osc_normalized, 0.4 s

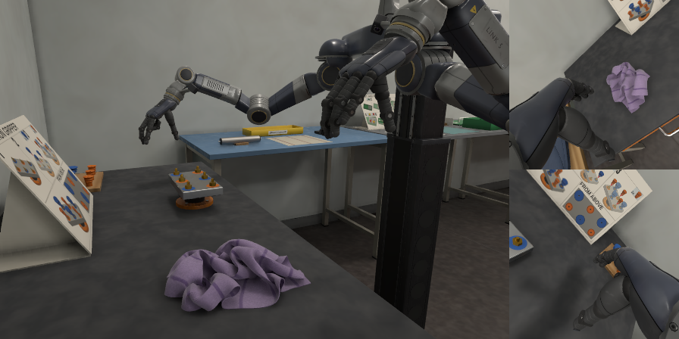R 673 -325 1022, 0 0 -100, 92 39 0, 96, tips 15 -12 123, 24 105 124, 6 106 125, -10 40 66, -22 39 60. L 401 432 1141, 0 0 -100, -100 0 0, 96, tips 15 12 123, 21 -106 124, 4 -106 125, -13 -107 122, -28 -104 102. Base. Camera 731 912 1213, -30 -92 -25, -95 31 0

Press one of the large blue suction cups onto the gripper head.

[0.000, -0.002, -0.001, 0.000, 0.000, 0.000, -1.00, 0.000, 0.000, 0.000, 0.000, 0.000, 0.000, 0.000, 0.000, 0.000, 0.000, 0.000, 0.000, 0.000, 0.000, 0.000, 0.001, -0.002, 0.000, 0.000, 0.000, 0.000, -1.00, 0.000, 0.000, 0.000, 0.000, 0.000, 0.000, 0.000, 0.000, 0.000, 0.000, 0.000, 0.000, 0.000, 0.000, 0.000, 0.400, -0.665, 0.120]
